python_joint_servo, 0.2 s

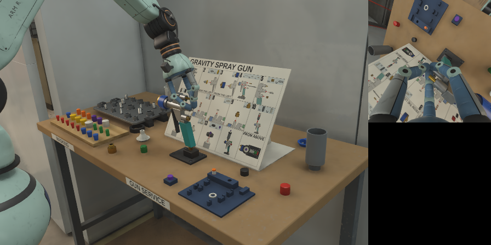R joints 2 24 101 -34 50 -71, 484 -129 961, 1 -44 -90, -3 90 -44, 1, tips 0 -8 146, 8 4 147, -8 4 147. Torso joints 260. Base. Camera -167 -835 1268, 62 70 -35, 73 -68 -7
arm.servo_j([0.040, 0.421, 1.756, -0.592, 0.878, -1.242])
arm.gripper.move(0.001)
arm.move_thumb(0.000, -0.008, 0.146)
arm.move_index(0.008, 0.004, 0.147)
arm.move_middle(-0.008, 0.004, 0.147)
torso.move(0.260)
base.move(0.000, 0.000, 0.000)

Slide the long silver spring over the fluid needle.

arm.gripper.move(0.017)
arm.move_thumb(0.000, -0.018, 0.146)
arm.move_index(0.016, 0.009, 0.146)
arm.move_middle(-0.015, 0.009, 0.146)
